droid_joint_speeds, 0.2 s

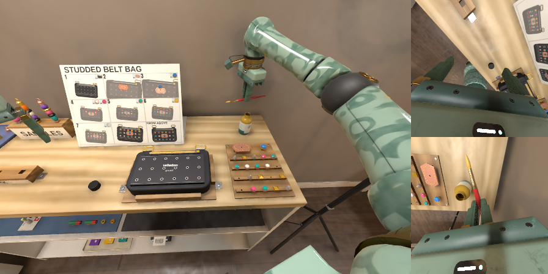R joints 100 43 -71 62 127 -132 -21, 621 -382 984, 1 -3 -100, 100 -6 1, 9. L joints 104 47 -73 84 143 -139 111, 563 308 1021, 0 0 -100, 35 -94 0, 110. Torso joints 244. Base. Camera 183 -31 1281, 67 -27 -70, -37 -93 0

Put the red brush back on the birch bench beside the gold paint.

[-0.03, -0.04, -0.06, -0.39, -0.08, 0.26, 0.57, 1.00, 0.00, 0.00, 0.00, 0.01, 0.00, 0.00, 0.00, 0.00, 0.000, 0.000, 0.000, 0.00]
